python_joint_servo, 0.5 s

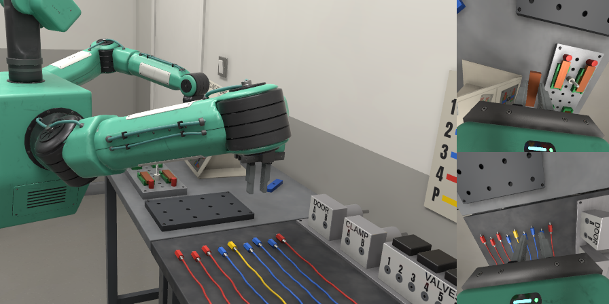R joints 130 61 -125 118 -73 82 -28, 493 -321 134, 0 0 -100, 98 -20 0, 26. L joints 108 29 -104 102 104 -82 -30, 560 83 109, 0 0 -100, -98 19 0, 21. Torso joints 602. Base. Camera -220 -1151 549, 57 77 -29, 81 -58 6
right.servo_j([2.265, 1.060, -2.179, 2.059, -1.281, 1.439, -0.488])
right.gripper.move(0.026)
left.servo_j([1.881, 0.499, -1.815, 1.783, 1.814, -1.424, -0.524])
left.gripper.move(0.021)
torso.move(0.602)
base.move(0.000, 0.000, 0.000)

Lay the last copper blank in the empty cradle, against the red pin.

right.servo_j([2.267, 1.059, -2.178, 2.057, -1.279, 1.442, -0.489])
left.servo_j([1.931, 0.808, -1.861, 1.989, 1.782, -1.447, -0.635])
left.gripper.move(0.010)
torso.move(0.600)
